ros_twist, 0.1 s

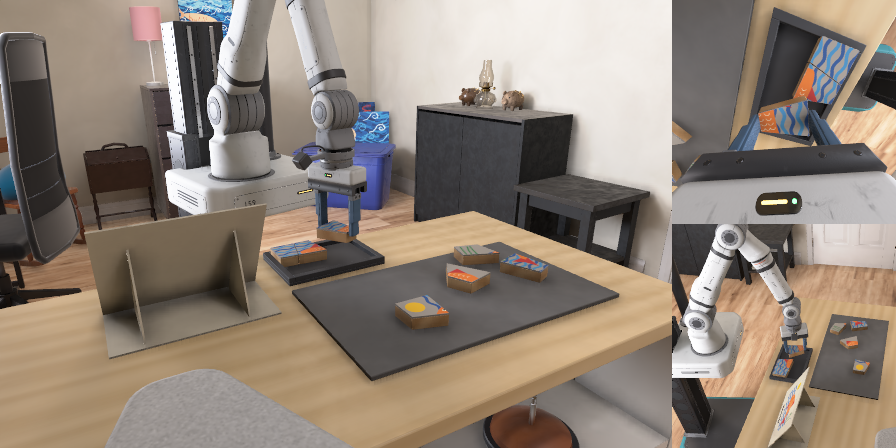R 434 9 857, 1 0 -100, -98 -21 -1, 68. Base. Camera 1161 -562 1179, -75 58 -33, 62 78 -3

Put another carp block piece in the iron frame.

twist: {linear: {x: -0.093, y: 0.016, z: -0.017}, angular: {x: 0.04, y: 0.00, z: -1.06}}
gripper: {position: 0.065}
cmd_vel: {linear: {x: 0.000, y: 0.000}, angular: {z: 0.00}}
